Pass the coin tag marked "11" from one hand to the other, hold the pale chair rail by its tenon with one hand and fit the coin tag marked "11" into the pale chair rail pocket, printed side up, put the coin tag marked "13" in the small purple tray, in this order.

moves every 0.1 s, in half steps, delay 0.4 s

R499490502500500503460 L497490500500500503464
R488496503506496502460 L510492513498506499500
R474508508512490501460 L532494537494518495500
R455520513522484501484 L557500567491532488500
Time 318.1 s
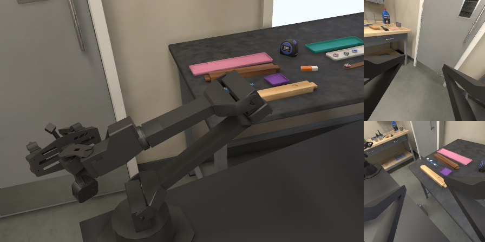C534 R636585480415546525527497596066 L419610402429523567569506572066

R439528516528478499500 L577504590487544485500
R430532519533476500500 L590506600485550483500
R426532521534474501500 L596508604485554483500
R426532524536472502500 L596508604484552485500
R428530528536474502500 L595508606484550488500
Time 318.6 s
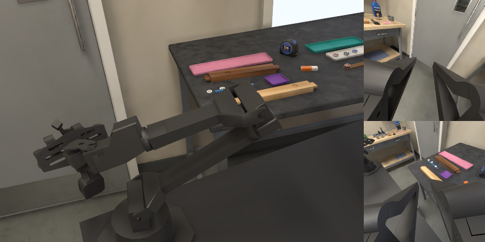C534 R632587482414545524521489597020 L425611409437529573576503565030

R429526533535476504500 L594506608482550491500
R426518537536478505500 L595504609482550494500
R426516534536476505500 L594506610481548495500
R424518533535476504500 L596508612481546495500
R424516530534474506500 L597510613481546495500
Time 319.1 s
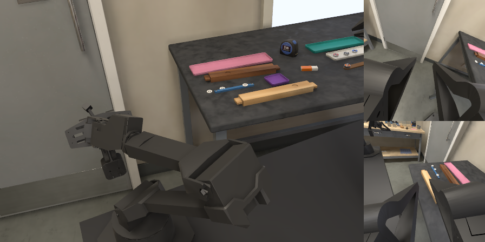C534 R617595485410540516500462593020 L445617429472546584594494534030

R423514531534474506500 L600512613481546495500
R426514531535474507500 L600512610480546497500
R426514531536474505500 L601512608480544500500
R426514531536474505500 L601510605481544505500
R423516531538474504500 L602510607482542507500
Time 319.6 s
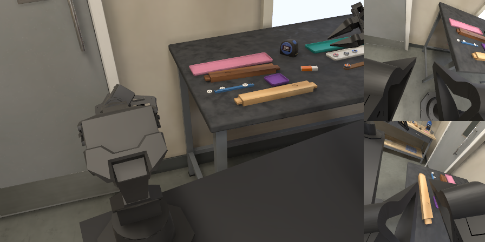C534 R603602490408537508482438577020 L464622449503560580600492503030

R422516529539472505500 L602510607483544509500
R419518526539470505500 L599508607484544511500
R419518523539470505500 L599508607486542512500
R419518523540470503500 L599508607489540511500
R419518521540470503500 L601508608492540514500
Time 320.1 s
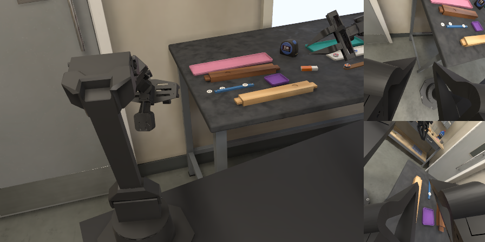C534 R589609495407536499469421553020 L484628469524572565596490475030

R420518519540470503500 L602506607495540516500
R420518519540470503500 L601506608497540518500
R420518519539470505500 L602504607498540519500
R427514517535474504500 L592502596498536516500
R439508514528478504500 L576496581500530513500
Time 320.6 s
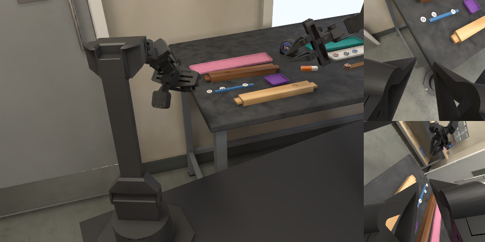C534 R575616500408538490460411522020 L502633488534582547586493450030

R455498509519486505500 L552488557502520507500
L530482536505512504500
hold
hold
hold
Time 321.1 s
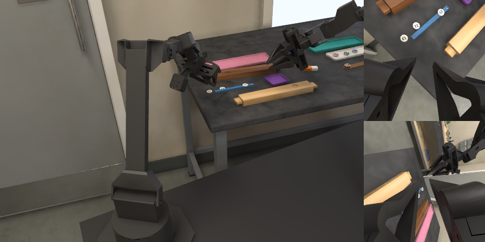C534 R563623503411542484458409495020 L519638505534588534572499430030

hold
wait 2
R526472492 L510476513514526511500
R562464485 L511478516523552523500
R594460476504500505500 L513480520533580536500
R604458479505502506500 L516482522538596542500
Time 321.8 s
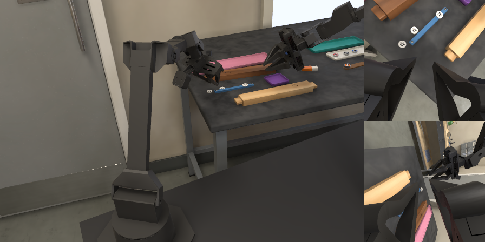C534 R561623504411542483459409493020 L521639508534588533570500428030

R590466481 L516482525541606549500
R569472482 L516482525542610550500
R543474490 L516482525541610552500
L516482525541610552500
L516482525539612551500
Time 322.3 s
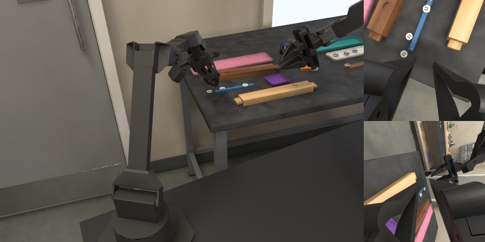C534 R574622500411542483459409492020 L522639510530590532530523407030

R504478501505500504500 L516480525538612552500
R503478502 L516480525535612552500
L515480527534612554500
L516480525534612554500
L516480525531612554500
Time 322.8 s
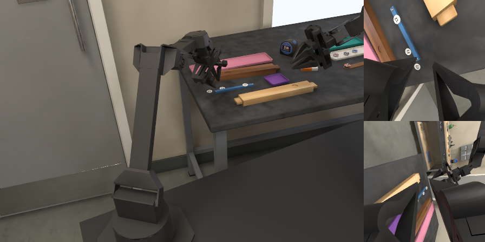C534 R581621498411542483459409492020 L523641513522592533446540426030

L516480525530612556500
L516480525528612555500
L516480525527610556500
L516480525524610557500
L516478525523610558500
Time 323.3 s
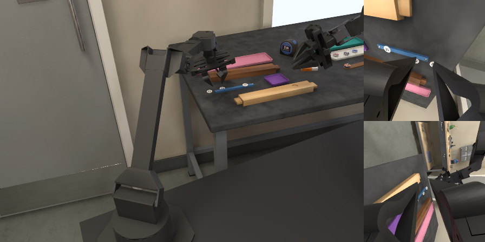C534 R581621498411543483458410491020 L525642516514592536401516497030

L516478525522612560500
L516478525519610560500
L513478525518610562500
L516480525518608562500
L516478525515608562500
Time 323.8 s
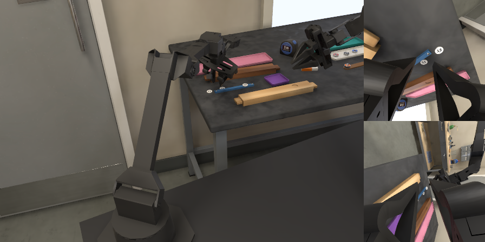C534 R581621498411543483458410491020 L526644520507591540432475569030

L516478525514604561500
L514476524512600560500
L513476523512594557500
L514476521511588554500
L514476521509578550500
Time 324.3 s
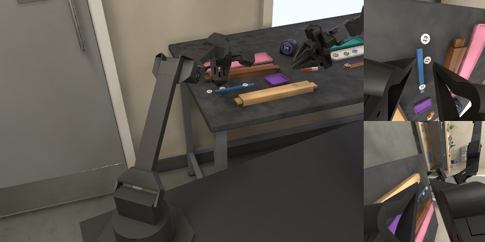C534 R581621498411543483458410491020 L527645523500590544514456589030

L517474521510570546500
L517472521508564542500
L515472519509562537500
L514472518509556535500
L512472517509550527500
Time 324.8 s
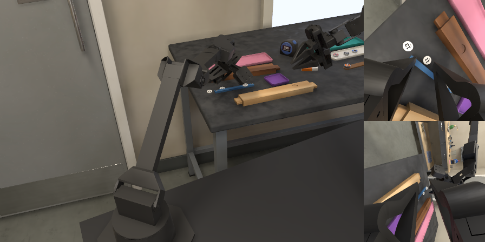C534 R581621498411543483458410491020 L528647526494587548578474557030

L510472513508534519500
hold
hold
hold
hold
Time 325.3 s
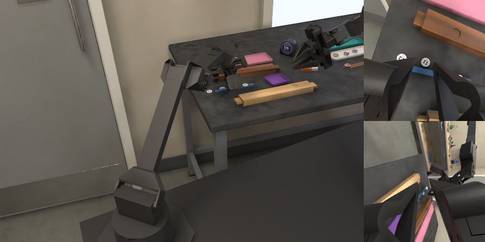C534 R581621498411543483458410491020 L529647528492585552598497521030

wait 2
L514490511507502498500
L516504515508502496500
L516522515
L514528511507500498500
L511524506
L509520502
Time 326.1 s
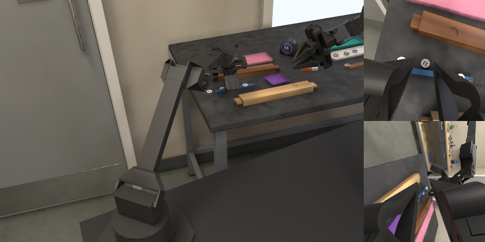C534 R581621498411543483458410491020 L529647528491584553599499517030

L509506502
hold
hold
hold
hold
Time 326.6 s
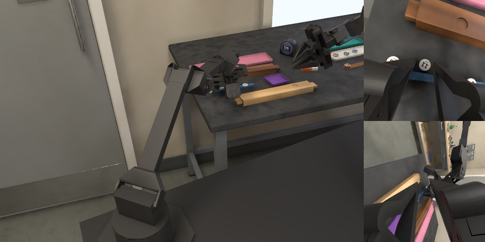C534 R581621498411543483458410491020 L530655530492584554598499517030

hold
hold
L506498499501500498486
hold
hold
L500498500501500498494
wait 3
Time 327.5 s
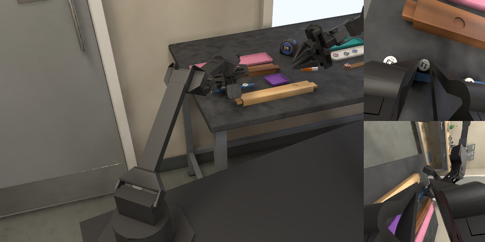C534 R581621498411543483458410491020 L531654530492583555599498517019

hold
L501452506505500496500
L501414508508496493500
L505406504503480480500
L510402497496458462500
L517388491494434440500
L519382482492416425500
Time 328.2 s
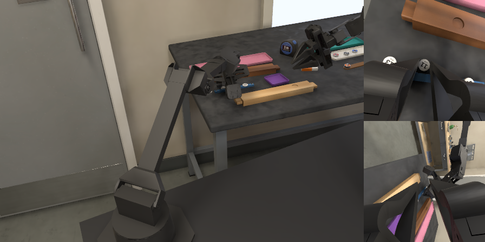C534 R581621498411543483458410491020 L531654530492583556599498516019

L518398476485406421500
L519410472482402418500
L522412471481400420500
L522418471479400423500
L522428469472400425500
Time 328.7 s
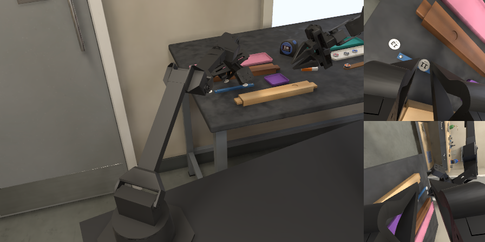C534 R581621498411543483458410491020 L534646526499589546581474552019

L523434467468398427500
L522434469465398430500
L523432470461398432500
L522432471459400435500
L522432471455400437500
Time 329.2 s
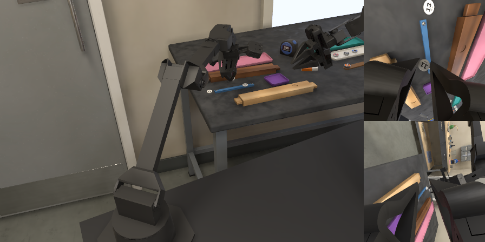C534 R581621498411543483458410491020 L539641519517593533508466594019

L520434470451400439500
L520434470448400443500
L522434471444400444500
L522434471440402446500
L520436470437404447500
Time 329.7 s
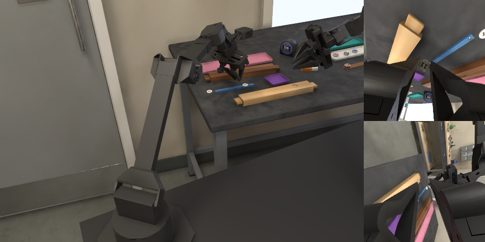C534 R581621498411543483458410491020 L543638512537591521435508576019

R498478503 L520436470436406448500
R485482503 L519436472434410452500
R470486500502500504500 L521436473433414453500
R456490499 L520438475433420456500
R445494493 L518440476435424457500
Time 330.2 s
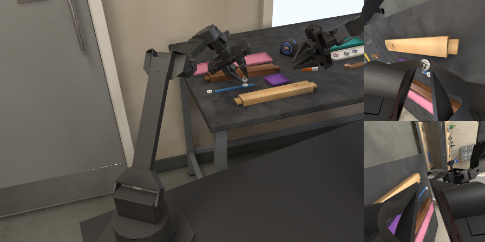C534 R581621498411543483458410491020 L548635506554583513416554504019

R442494493501500506500 L514440478438430460500
R441492495 L513442480441434462500
R442492496 L513442483444442464500
R442490496 L515444481446446466500
R442492496 L516446482449450468500
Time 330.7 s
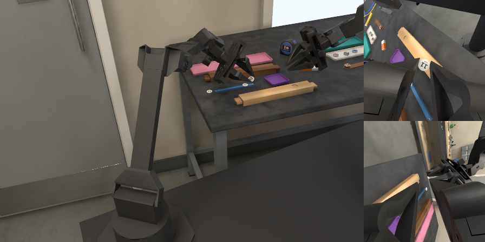C534 R576622498411543483458410491020 L552633499569572509452556432019

R444490494501500506500 L516446482453450469500
R449488494 L515448484458452473500
R458486495 L515448484464458475500
R470484497501500506500 L514452485476472482500
hold
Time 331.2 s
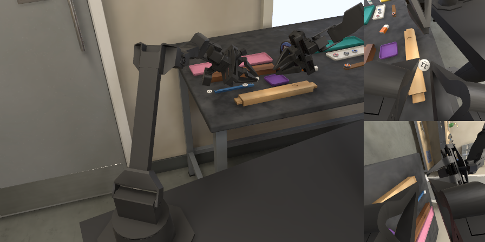C534 R568624497411543483458410492020 L555631495578562510490527404019

hold
hold
L506456499
hold
hold
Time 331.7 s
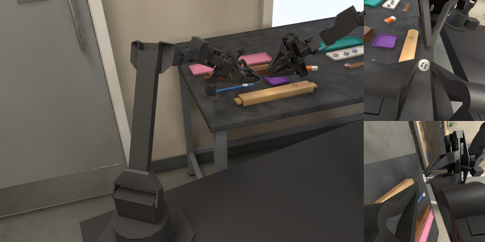C534 R562626496411542483458409493020 L556630493582555515517501402019

R476486499501504506500
R464492498501508508500
R464494495
hold
hold
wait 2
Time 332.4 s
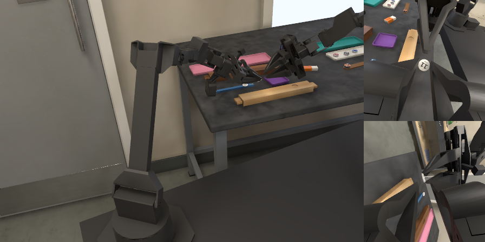C534 R560627496410541486459409494020 L556630493582555515518500402019

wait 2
R484480501
R480482500
R477484500
R478482499
R482482497
hold
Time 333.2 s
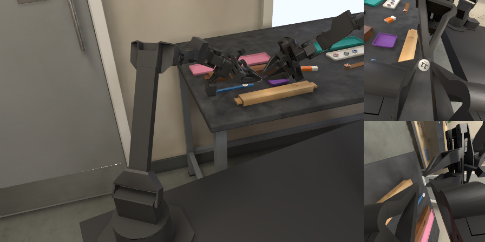C534 R558628496410541486459409495020 L556630493582555515518500402019

hold
hold
hold
hold
hold
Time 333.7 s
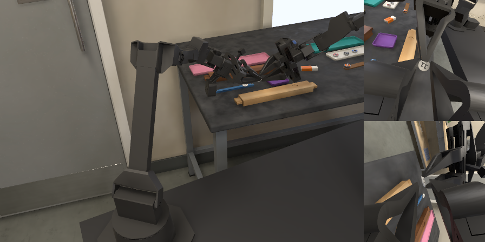C534 R556628496410541487459409495020 L556630493582555515518500402019

R490478500502498504480
hold
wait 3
R490478500
hold
hold
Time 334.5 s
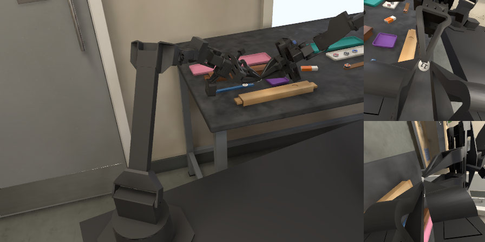C534 R556628496410541486459409494001 L556630493582555515518500402019

L502472504505500496500
hold
hold
hold
L502472504505500496531
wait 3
L493468502
L473460499507500498500
R501480506502500504500 L452460501505498506500
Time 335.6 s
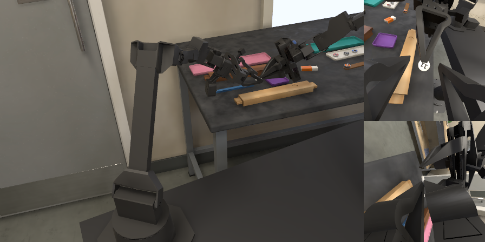C534 R556628496410541486459409494001 L556630493582555515518500402050

R530482520503498500500 L441474510502496524500
R562488538506496492500 L446488521497494540500
R595494560507496485500 L459498527495496552500
R609498574509494482500 L470500532496496558500
R617506575510492480500 L477514530495498559500
R620510570511490479500 L480520530495496559500
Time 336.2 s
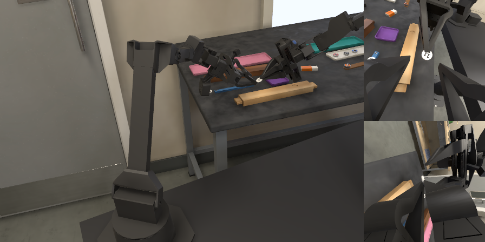C534 R558630496411543485457410494001 L550631492578562514519498402050

R620510567510490477500 L478526531495496559500
R612506564509492479500 L480534530495496552500
R592498558509494485500 L488538519498500536500
R566490546510496490500 L495532509
R536484528 L501514506
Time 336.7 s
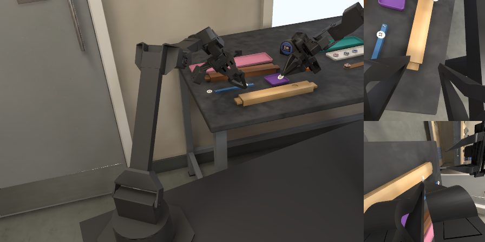C534 R579635509420557483444418488001 L543637497548587510524498403050

hold
hold
hold
R498474506
hold
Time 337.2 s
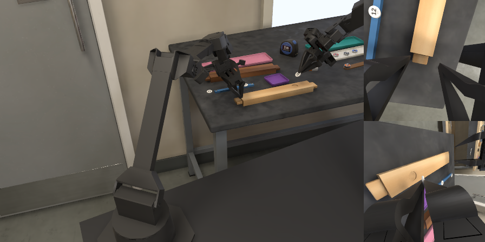C534 R594638518427566482436425483001 L540646499529595507524499403050

hold
R494494501502502504500 L504500505503498500500
R492512494500502503500 L503512510504496501500
R492524491498502503500 L501522511504494501500
R491530488496502502500 L501526508504496501500
R490522490 L505520504
R492514494499502502500 L506514502
hold
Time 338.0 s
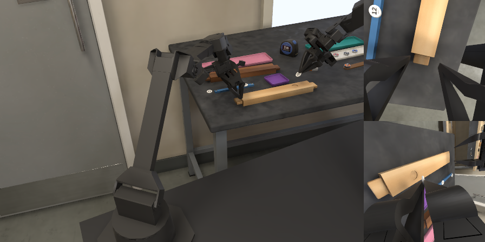C534 R594639518427566483436425483001 L540647500529596507525500403050

hold
hold
hold
L507488500502500497475
hold
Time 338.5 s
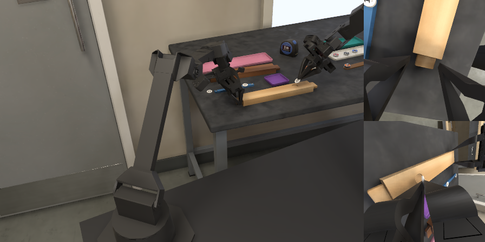C534 R594644517427566482436425486001 L540653501527596509527501404050

hold
hold
hold
hold
R494498495 L507488500502500497490
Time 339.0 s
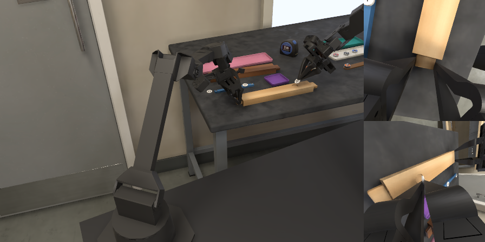C534 R594644517427566482436425486001 L540654501528596509527501404032

R494504495499500502500
R491508495
R490510497
R484504501502500501500
R479498501503500502500
R478494503
R478490503504502505500
R480488503
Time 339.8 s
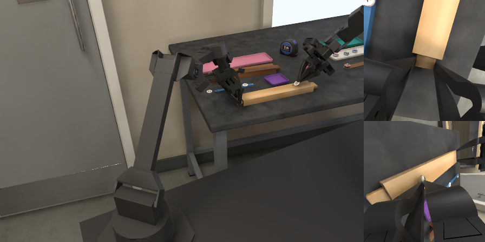C534 R593647517427566482435425487001 L540654501528596509527501404032

hold
hold
hold
hold
hold
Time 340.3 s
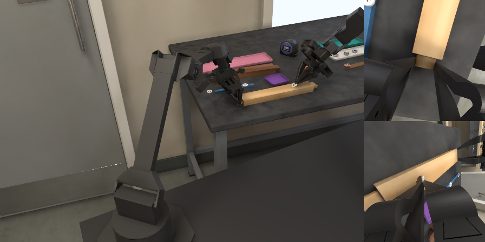C534 R591648517427566483435425488001 L540654501528596509527501404031

R494484505502500504500
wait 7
R494484505503500502510
R494484505503500502508
hold
R494484505
R495484506
R502490504502498504500
R509494505
